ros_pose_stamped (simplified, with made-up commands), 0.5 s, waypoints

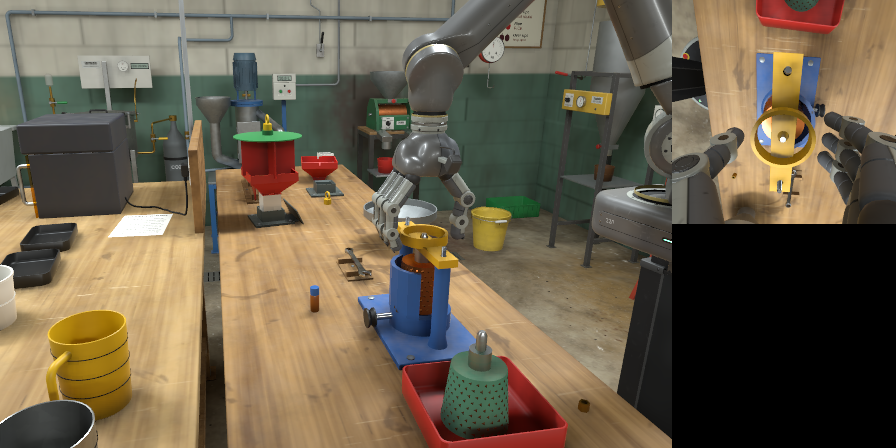R 513 -119 190, 0 0 -100, 99 -14 0, 106, tips 0 -66 176, 30 61 178, 0 63 178, -30 61 178. Camera 982 648 486, -35 -89 -30, -93 37 0
pose: {position: {x: 0.5129, y: -0.1189, z: 0.1904}, orientation: {x: -0.754, y: -0.657, z: -0.001, w: 0.001}}
gripper: {position: 0.1055}
thumb: {thumb_x: 0.0000, thumb_y: -0.0662, thumb_z: 0.1758}
index: {index_x: 0.0303, index_y: 0.0612, index_z: 0.1785}
middle: {middle_x: 0.0000, middle_y: 0.0626, middle_z: 0.1782}
ring: {ring_x: -0.0303, ring_y: 0.0608, ring_z: 0.1780}

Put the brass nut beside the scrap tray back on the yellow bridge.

pose: {position: {x: 0.5121, y: -0.1184, z: 0.2014}, orientation: {x: -0.754, y: -0.657, z: -0.001, w: 0.001}}
gripper: {position: 0.1044}
thumb: {thumb_x: 0.0000, thumb_y: -0.0646, thumb_z: 0.1758}
index: {index_x: 0.0303, index_y: 0.0626, index_z: 0.1783}
middle: {middle_x: 0.0000, middle_y: 0.0631, middle_z: 0.1781}
ring: {ring_x: -0.0303, ring_y: 0.0623, ring_z: 0.1778}
